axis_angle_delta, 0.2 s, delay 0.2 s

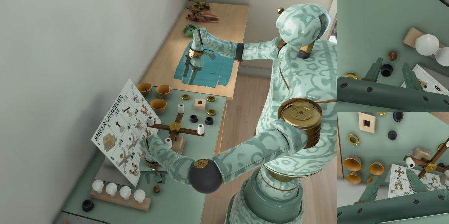R 491 -204 263, 23 16 -96, -55 83 1, 64. L 508 272 82, 1 -2 -100, 97 24 0, 49. Base. Camera 247 920 1047, 22 -72 -66, -96 -27 -3

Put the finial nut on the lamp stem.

right position: -0.6 -11.3 4.2; rotation: 0.46 -0.64 0.61 10.6
left position: 0.2 -0.4 -1.7; rotation: 0.77 0.00 -0.64 2.3
base: 0.0 0.0 0.0
